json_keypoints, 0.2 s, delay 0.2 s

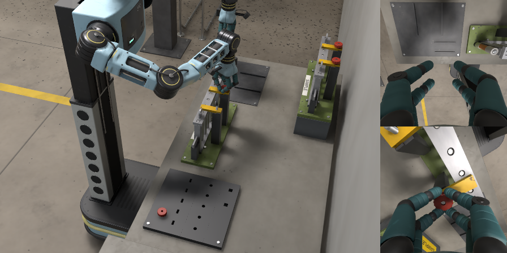R 466 61 190, 0 0 -100, -86 51 1, 2, tips 20 -10 128, 19 8 128, -19 9 129, -19 -6 128. L 400 322 263, 0 0 -100, 0 -100 0, 33, tips 19 24 131, 19 -25 131, -19 -24 131, -19 24 131. Base. Camera 779 -1359 1319, -23 70 -68, 95 31 0
{"right": {"points": [466.1, 61.1, 310.5, 475.1, 55.7, 190.4, 456.1, 67.1, 190.5], "thumb": [20.5, -10.1, 128.2], "index": [18.6, 8.3, 128.5], "middle": [-18.6, 9.0, 128.6], "ring": [-18.6, -6.5, 127.8]}, "left": {"points": [400.6, 322.0, 383.5, 400.2, 295.9, 263.5, 400.0, 348.5, 263.5], "thumb": [18.5, 24.3, 131.4], "index": [18.6, -24.5, 130.8], "middle": [-18.6, -24.3, 131.1], "ring": [-18.6, 24.2, 131.4]}, "base": [0.0, 0.0, 0.000]}

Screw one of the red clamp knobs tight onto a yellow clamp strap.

{"right": {"points": [466.8, 59.3, 312.2, 490.5, 44.1, 192.1, 442.3, 74.7, 192.3], "thumb": [18.7, -23.0, 130.8], "index": [18.6, 30.7, 131.5], "middle": [-18.6, 25.7, 131.2], "ring": [-18.6, -32.7, 131.6]}, "left": {"points": [400.4, 321.0, 383.9, 400.0, 295.1, 263.8, 399.9, 347.4, 263.9], "index": [18.6, -24.6, 130.8], "middle": [-18.6, -23.9, 130.5], "ring": [-18.6, 23.2, 130.6]}, "base": [-0.2, 0.2, 0.000]}
